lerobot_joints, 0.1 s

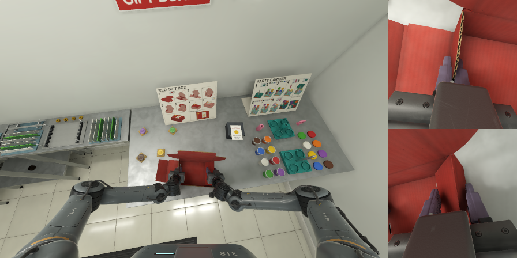R joints 28 38 -109 99 35 -52 84, 319 -113 916, 59 14 -80, -7 -97 -21, 44. L joints 30 31 -108 91 23 -57 83, 327 101 880, 54 -5 -84, -7 -100 1, 8. Torso joints 697. Base. Head 0 66. Camera 219 0 1807, 41 0 -91, 0 -100 0
{"right_j1.pos": 28.4, "right_j2.pos": 37.7, "right_j3.pos": -108.7, "right_j4.pos": 99.3, "right_j5.pos": 35.1, "right_j6.pos": -51.8, "right_j7.pos": 84.2, "right_grip.pos": 47, "left_j1.pos": 30.3, "left_j2.pos": 31.0, "left_j3.pos": -108.1, "left_j4.pos": 91.0, "left_j5.pos": 22.5, "left_j6.pos": -56.9, "left_j7.pos": 82.9, "left_grip.pos": 8, "t1.pos": 696.7, "forward.pos": 0.0, "left.pos": 0.0, "turn_left.pos": 0.0, "pan.pos": -0.1, "tilt.pos": 65.9}

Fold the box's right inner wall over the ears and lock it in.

{"right_j1.pos": 29.4, "right_j2.pos": 31.4, "right_j3.pos": -110.4, "right_j4.pos": 95.0, "right_j5.pos": 36.7, "right_j6.pos": -63.9, "right_j7.pos": 78.2, "right_grip.pos": 4, "left_j1.pos": 30.1, "left_j2.pos": 30.3, "left_j3.pos": -108.0, "left_j4.pos": 88.8, "left_j5.pos": 22.1, "left_j6.pos": -55.4, "left_j7.pos": 83.3, "left_grip.pos": 8, "t1.pos": 695.3, "forward.pos": 0.0, "left.pos": 0.1, "turn_left.pos": 0.0, "pan.pos": -0.1, "tilt.pos": 65.9}
